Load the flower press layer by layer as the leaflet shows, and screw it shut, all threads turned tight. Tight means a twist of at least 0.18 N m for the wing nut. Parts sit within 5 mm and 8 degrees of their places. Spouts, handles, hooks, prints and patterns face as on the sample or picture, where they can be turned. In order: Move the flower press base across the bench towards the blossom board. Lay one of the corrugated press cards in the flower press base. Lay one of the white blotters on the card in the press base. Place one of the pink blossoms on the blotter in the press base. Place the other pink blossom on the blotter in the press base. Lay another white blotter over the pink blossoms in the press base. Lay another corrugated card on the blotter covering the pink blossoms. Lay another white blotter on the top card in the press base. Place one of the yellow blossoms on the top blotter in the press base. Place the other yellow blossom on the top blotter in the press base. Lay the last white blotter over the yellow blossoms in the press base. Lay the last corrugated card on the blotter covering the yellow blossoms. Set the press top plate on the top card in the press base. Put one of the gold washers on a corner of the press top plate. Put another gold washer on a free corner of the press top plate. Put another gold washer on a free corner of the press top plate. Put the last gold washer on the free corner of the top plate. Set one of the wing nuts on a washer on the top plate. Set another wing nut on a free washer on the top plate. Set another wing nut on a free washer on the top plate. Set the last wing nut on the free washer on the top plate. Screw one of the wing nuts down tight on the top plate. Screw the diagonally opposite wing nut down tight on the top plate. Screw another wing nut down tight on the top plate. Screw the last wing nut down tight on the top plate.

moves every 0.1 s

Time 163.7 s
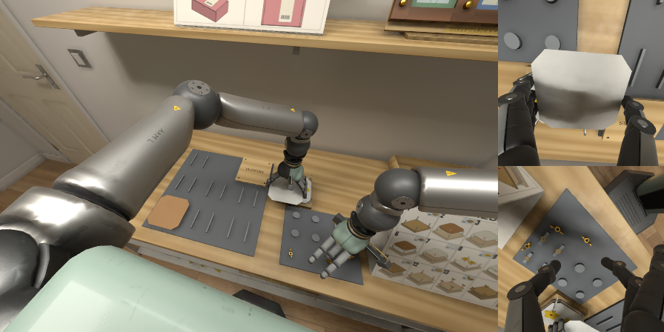C549 R569648295500600500418500442063t500459645i523602629m500539647r477601631e625538267 L541653355502600499403502523126t500573645i523424646m500424646r477424646e472552335 E519549

L535503528
L529504523
L520503517
L511501510t500497501r500503501
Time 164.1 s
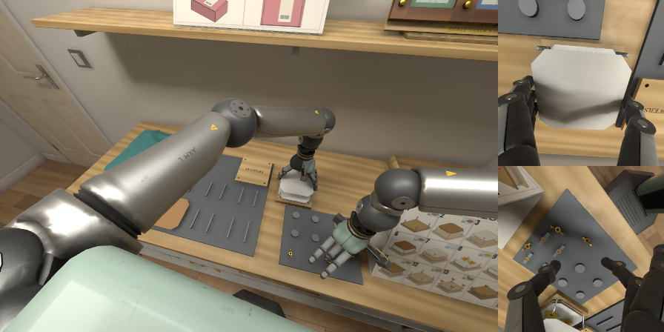C549 R569648295500600500418500442063t500459645i523602629m500539647r477601631e625538267 L552655364501600499403501523126t500573645i523424646m500424646r477424646e491556326 E519549

L503500504
hold
hold
hold
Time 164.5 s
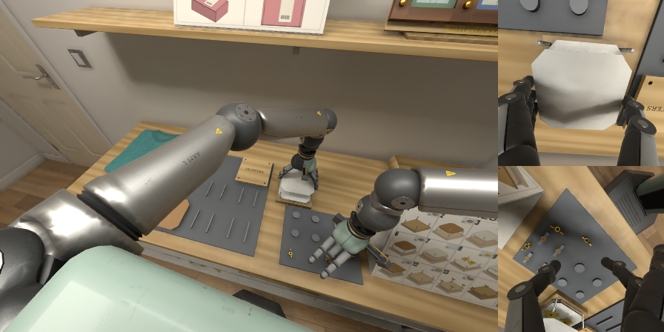C549 R569648295500600500418500442063t500459645i523602629m500539647r477601631e625538267 L553655365502600500403502523126t500574645i523424646m500424646r477425646e494557325 E519549

hold
hold
L497498498
L496498498
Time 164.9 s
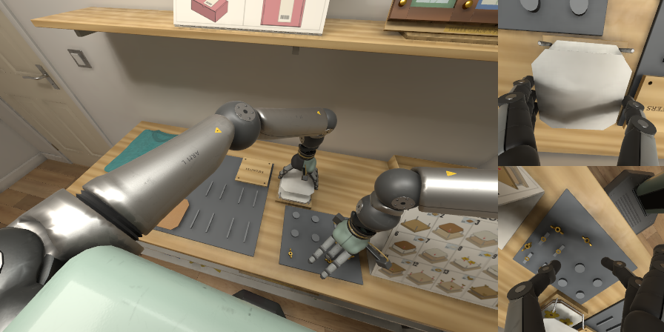C549 R569648295500600500418500442063t500459645i523602629m500539647r477601631e625538267 L553655365502600500403502523126t500574645i523424646m500424646r477425646e493557325 E519549

hold
hold
hold
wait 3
L496502494499500501500
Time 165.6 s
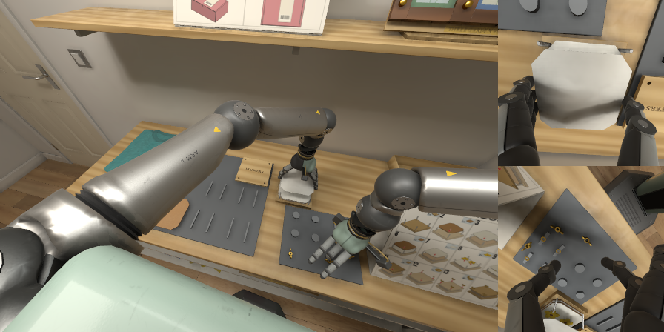C549 R569648295500600500418500442063t500459645i523602629m500539647r477601631e625538267 L552655365502600500403502523126t500574645i523424646m500424646r477425646e493557325 E519549

L495505489
L496511491499500501500
L497515497
L499516498
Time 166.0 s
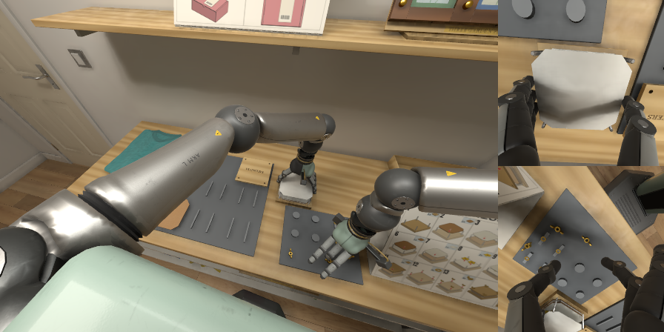C549 R569648295500600500418500442063t500459645i523602629m500539647r477601631e625538267 L552660362500600498403500523126t500574645i523424646m500424646r477425646e494560325 E519549

L499512499
L498507498
L498502499
Le503499498
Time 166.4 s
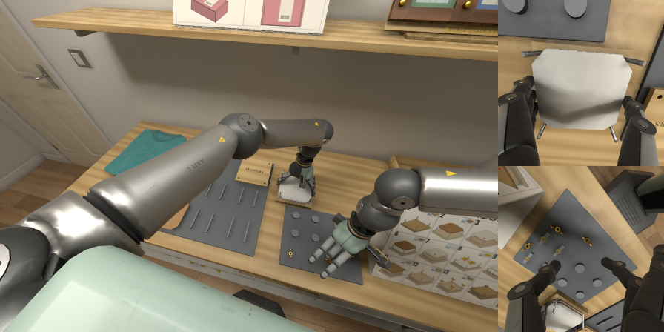C549 R569648295500600500418500442063t500459645i523602629m500539647r477601631e625538267 L551664362500600498403500523126t500574644i523424646m500425646r477425646e495563323 E519549

Li500501500
hold
Lt500497501i500500499m500502501r500502501
Lt500499500i500500501m500501500r500501500
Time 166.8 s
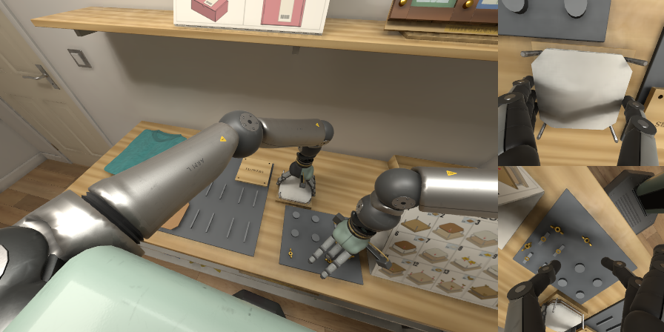C549 R569648295500600500418500442063t500459645i523602629m500539647r477601631e625538267 L552664362500600499403500523126t500574644i523424646m500425646r477425646e495562324 E519549

Lt500501500i500499500m500499500r500499500
hold
Lt500501500i500499499m500499499r500499499
Lt500501500m500499499r500499499
L498497499t500503499i500496498m500497498r500497498
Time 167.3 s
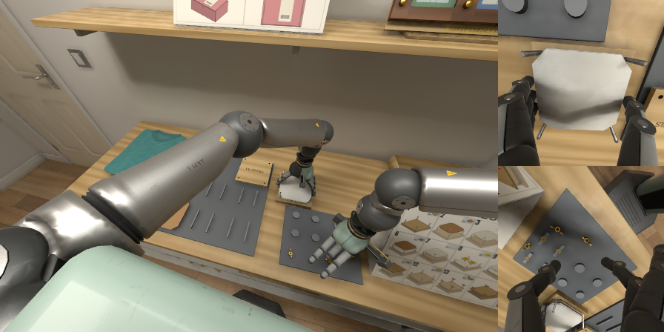C549 R569648295500600500418500442063t500459645i523602629m500539647r477601631e625538267 L552664362500600499403500523126t500576644i523423645m500423645r477423645e495562324 E519549

L498490499t500505498m500496498r500496498
L498482498i500498499m500498499
L495474498r500499499
L488472497r500501500
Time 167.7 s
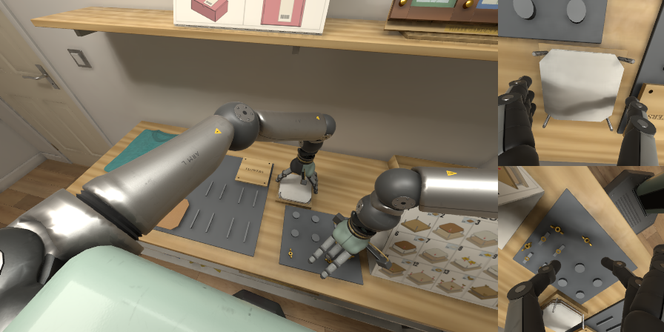C549 R569648295500600500418500442063t500459645i523602629m500539647r477601631e625538267 L551658362500600499403500523126t500580643i523420644m500420644r477420643e492557326 E519549

L469481493r500500501
L450493490
L439499488
L434500486500501500500r500501500
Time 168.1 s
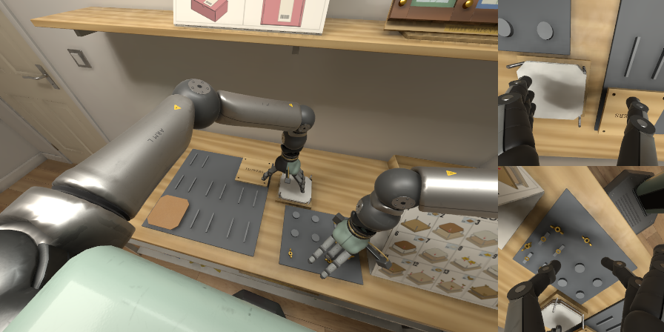C549 R569648295500600500418500442063t500459645i523602629m500539647r477601631e625538267 L532652358500600499403501523126t500581642i523420644m500420644r477420644e468551336 E519549

L434500485
L435500485
L433501485
L433501485e437496494
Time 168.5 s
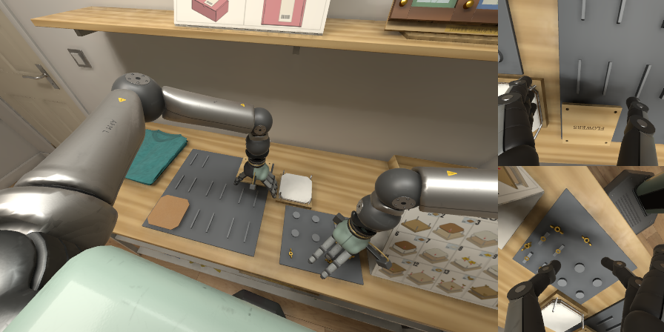C549 R569648295500600500418500442063t500459645i523602629m500539647r477601631e626538267 L508652353501600500403501524126t500581642i523420644m500420644r477421644e438550339 E519549

L433501485e437496489
L435500485500501499500e440497483
L432501485
L434501485
